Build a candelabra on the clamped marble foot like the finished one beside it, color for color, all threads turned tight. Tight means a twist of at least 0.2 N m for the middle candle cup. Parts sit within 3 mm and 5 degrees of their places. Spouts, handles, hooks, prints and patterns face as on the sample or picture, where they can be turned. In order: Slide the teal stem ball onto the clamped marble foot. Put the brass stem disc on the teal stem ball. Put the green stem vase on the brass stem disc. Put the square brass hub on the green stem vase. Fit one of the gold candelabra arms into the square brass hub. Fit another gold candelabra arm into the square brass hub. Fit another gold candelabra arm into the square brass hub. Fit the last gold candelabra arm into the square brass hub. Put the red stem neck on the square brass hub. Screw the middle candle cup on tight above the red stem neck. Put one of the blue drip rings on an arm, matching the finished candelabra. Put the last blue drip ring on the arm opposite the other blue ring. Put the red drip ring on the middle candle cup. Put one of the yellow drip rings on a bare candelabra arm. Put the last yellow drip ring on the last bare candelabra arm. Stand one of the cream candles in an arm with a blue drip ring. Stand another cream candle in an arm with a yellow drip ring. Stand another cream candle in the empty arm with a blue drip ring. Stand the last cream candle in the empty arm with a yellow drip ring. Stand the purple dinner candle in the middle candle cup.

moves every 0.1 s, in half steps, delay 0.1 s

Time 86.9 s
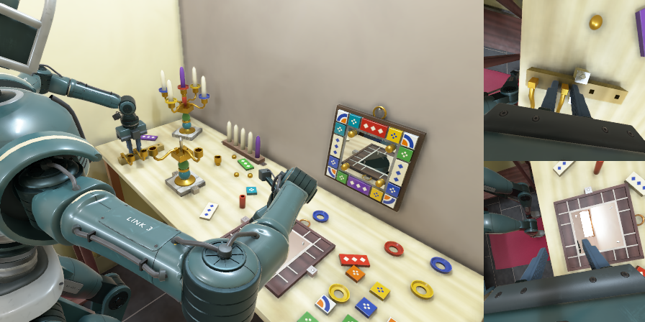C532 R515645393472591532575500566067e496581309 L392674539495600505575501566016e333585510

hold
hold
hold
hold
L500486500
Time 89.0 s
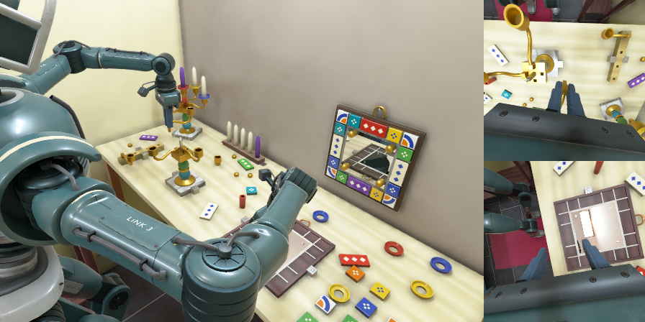C532 R515645393472591532575500566067e496581309 L444626504496600499442499581011e371566510

L573510449500478497500e570500479
L548524467
L523530484
L506524497
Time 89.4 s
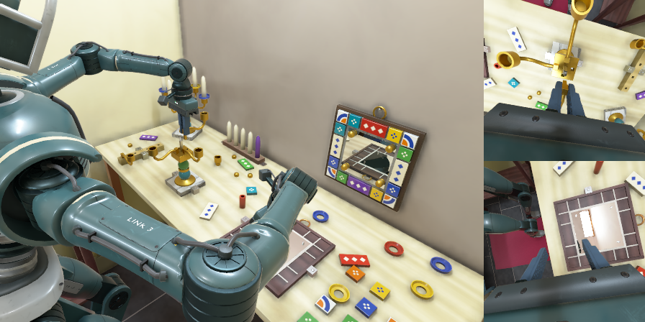C532 R515645393472591532575501566067e496581309 L455631496497600498434499575011e383568507

L501514501
hold
L500500500
hold
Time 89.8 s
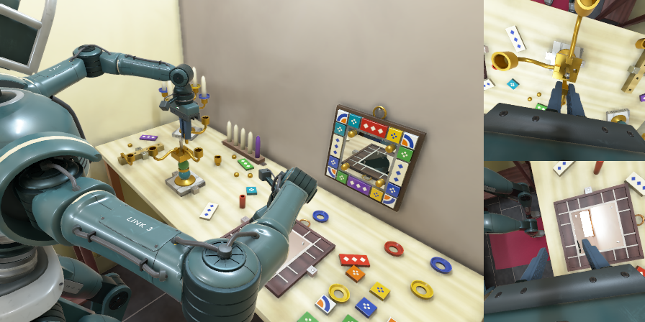C532 R515645393472591532575500566067e496581309 L456633496498600498434500575011e383569507

hold
L496510498501500499500
L496520496
L497526497501500499500
L499524499
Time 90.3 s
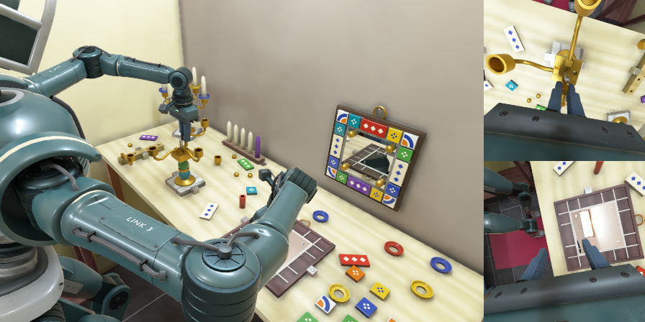C532 R515645393472591532575500566067e496581309 L455637495498600499434499575011e382571507

L500522500
L500520500
L500526500
L499530499
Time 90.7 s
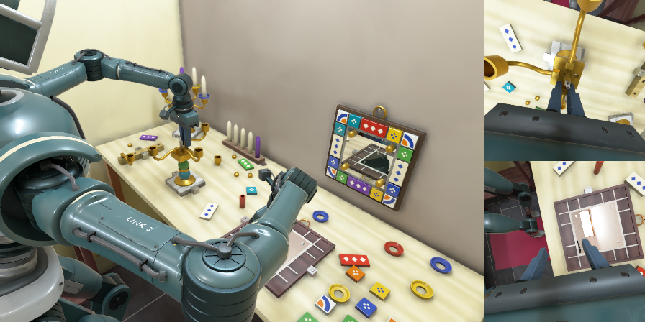C532 R515645393472591532575500566067e496581309 L455641495499600499434500575011e383573507

L499534499
L499534499e504508499
L499534499
L497542500
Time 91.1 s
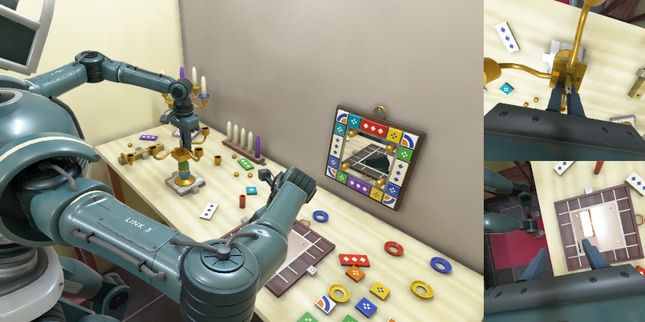C532 R515644392472591532575500566067e496581309 L455644495499600500434499575011e383573507

L497544500
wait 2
L497532500
L497522500
L497510500
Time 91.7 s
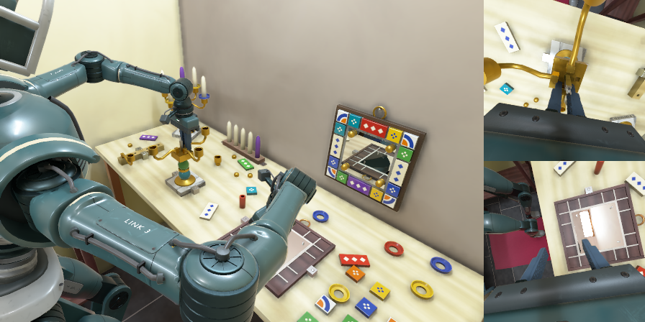C532 R515645392472591532575500566067e496582309 L455644495499600500434499575011e383574507

L499498499
L499496499
L499498499500500500511
hold
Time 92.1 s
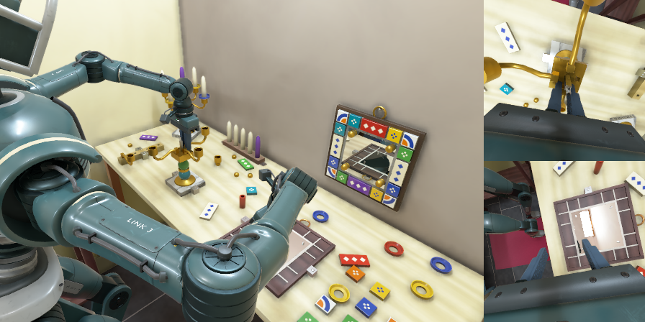C532 R515645393472591532575500566067e496582309 L455644495498600499434499575011e383574507

hold
hold
L501498501
L501486501
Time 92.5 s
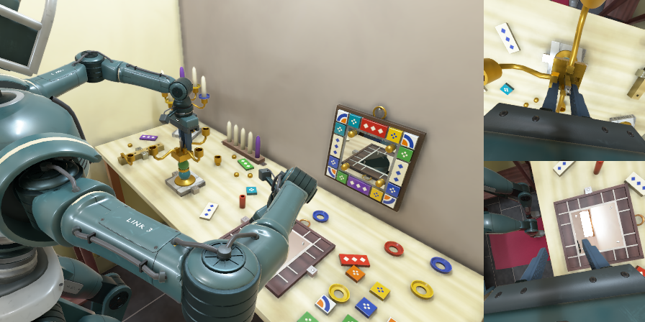C532 R515645393472591532575500566067e496582309 L455643495498600499434499575022e383573507

L500470500
L499454499
L500440500
L500434500e494466497
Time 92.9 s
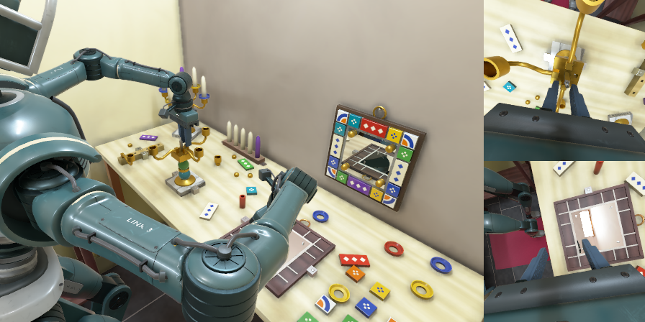C532 R515645393472591532575500566067e496582309 L455636495499600499434499575022e382569507

L496440501e494468497
L477458510e477480505
L454478521499506501500e456494514
L428498534497522503500e434502520
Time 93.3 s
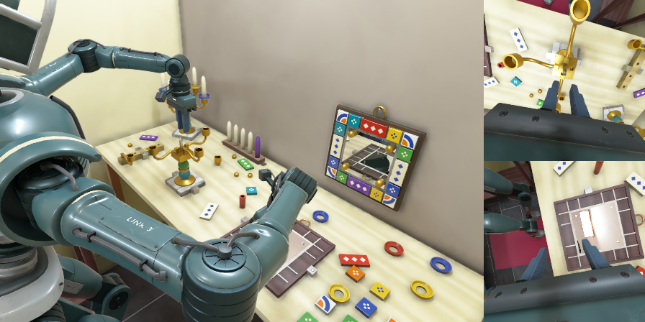C532 R515645393472591532575501566067e496581309 L451624497498600499435499576022e376565508

L408510542495538507503e421510521
L396520547495556510500e416516518
L396528547495568513500e419518512
L398532545497572514500e428518507
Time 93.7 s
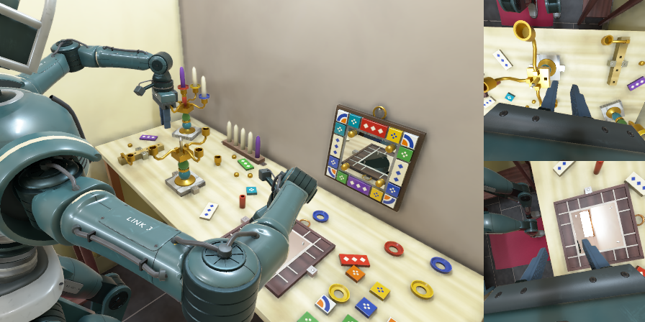C532 R515645393472591532575500566067e496581309 L431627506493600498463500593025e358568512

L396536547498574515500e429518503
L400540548501574516500e428518498
L403544548502574514503e429518494
L405548547505574514500
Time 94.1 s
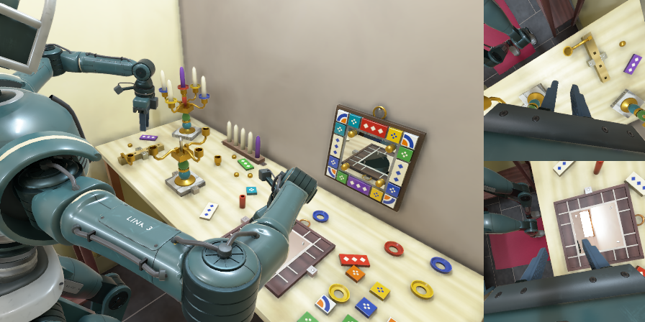C532 R515645393472591532575501566067e496581309 L409635516482598504518500598026e342572512

L407554547507572513500
L416562545505568512500
L425568539507560510500
L439572531505540506500
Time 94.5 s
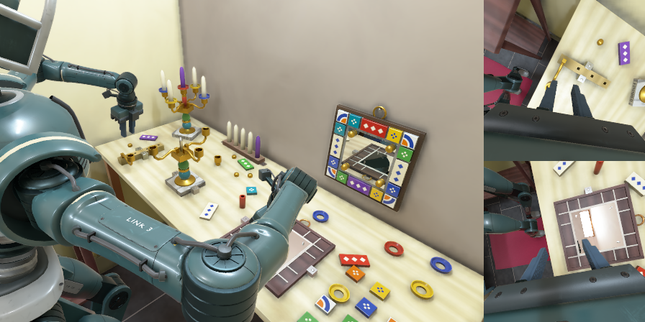C532 R515645393472591532575500566067e496581309 L390648526479596518565500576028e327577508

L457574524503520503500
L474562513501508501500
L488546505
L497526503
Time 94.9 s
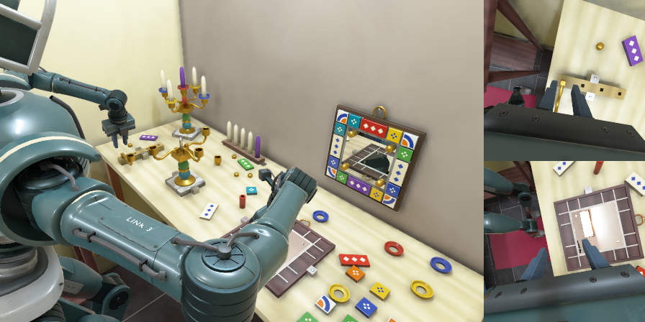C532 R515645393472591532575500566067e496581309 L381662530480595522575500566028e324581507

L501512501500500500500
L501504499
L501502499
hold
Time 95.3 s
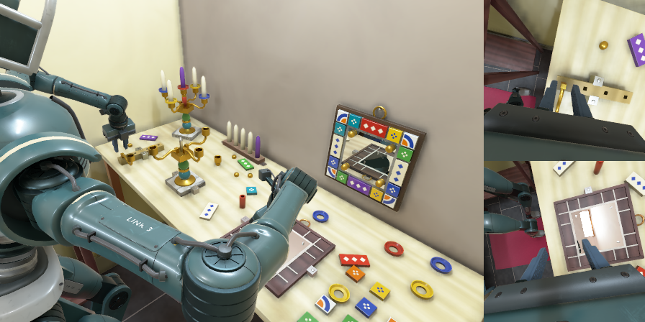C532 R515645393472591532575500566067e496581309 L381665530480595522575500566028e324581507

hold
L500508500
L500518500
L500530500e514500506
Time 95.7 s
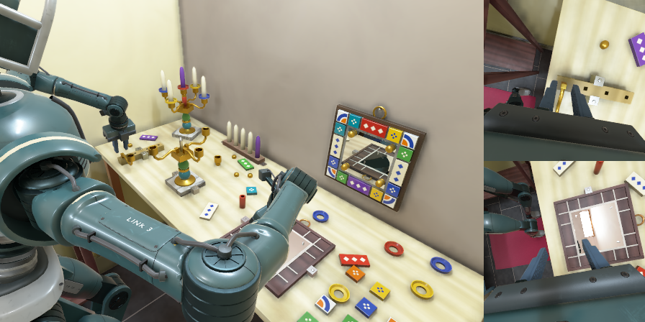C532 R515645393472591532575500566067e496581309 L381667530480595522575500566028e325582508

L500536500
L501528501
L500520500
hold
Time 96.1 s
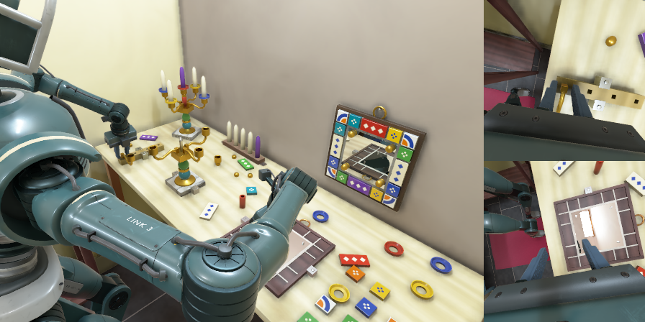C532 R515645393472591532575500566067e496581309 L381673530480595522575500566028e328583509

hold
L500500500500502500472
hold
hold
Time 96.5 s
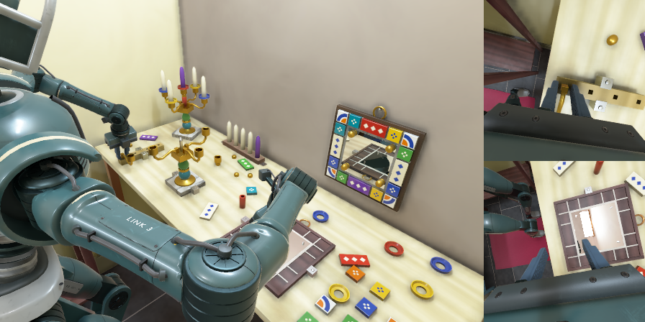C532 R515645393472591532575500566067e496581309 L381673530480595523576500565016e328583509

hold
hold
hold
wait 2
L500486500
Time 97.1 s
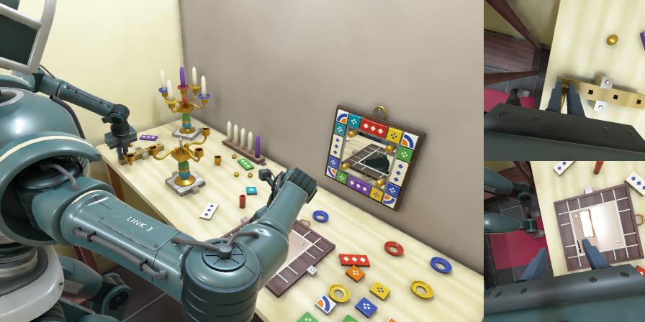C532 R515645393472591532575500566067e496581309 L381673530480595523576501565011e328583509

L500470500
L501450499500498500500
L506434497500492500500
L517426489499476499500
